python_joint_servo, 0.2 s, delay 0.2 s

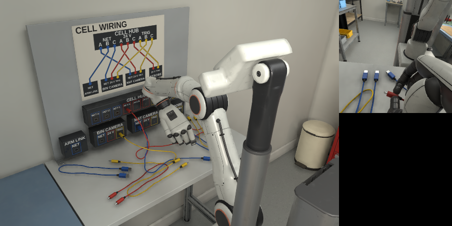R joints 10 27 83 -72 144 140, 481 -181 41, -13 -40 -91, -95 31 0, 0, tips 24 51 154, 26 79 156, 9 62 91, -14 59 81, -31 59 73. Torso joints 339. Base. Camera -317 573 772, 69 -55 -47, -62 -79 1
arm.servo_j([0.172, 0.475, 1.450, -1.255, 2.505, 2.442])
arm.gripper.move(0.000)
arm.move_thumb(0.024, 0.051, 0.154)
arm.move_index(0.026, 0.079, 0.156)
arm.move_middle(0.009, 0.062, 0.091)
arm.move_ring(-0.014, 0.059, 0.081)
arm.move_little(-0.031, 0.059, 0.073)
torso.move(0.339)
base.move(0.000, 0.000, 0.000)

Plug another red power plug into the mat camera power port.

arm.servo_j([0.133, 0.444, 1.476, -1.271, 2.464, 2.415])
arm.move_thumb(0.025, 0.058, 0.151)
arm.move_index(0.027, 0.072, 0.152)
arm.move_middle(0.009, 0.064, 0.090)
arm.move_ring(-0.014, 0.061, 0.080)
arm.move_little(-0.030, 0.059, 0.073)
